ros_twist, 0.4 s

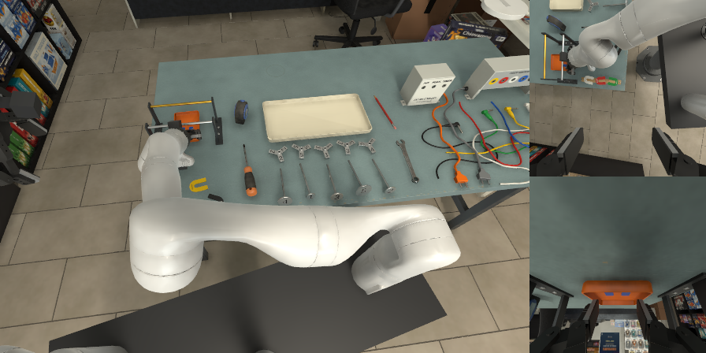R 653 49 42, 74 -15 -65, 20 98 0, 51. L 378 259 385, 10 -13 -99, -99 12 -11, 85. Camera 8 -21 750, 48 -16 -86, -32 -95 0

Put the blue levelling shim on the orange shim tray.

right_twist: {linear: {x: -0.134, y: 0.025, z: 0.095}, angular: {x: 0.02, y: 0.02, z: -0.01}}
right_gripper: {position: 0.085}
left_twist: {linear: {x: 0.000, y: 0.000, z: 0.000}, angular: {x: 0.00, y: 0.00, z: 0.00}}
left_gripper: {position: 0.085}
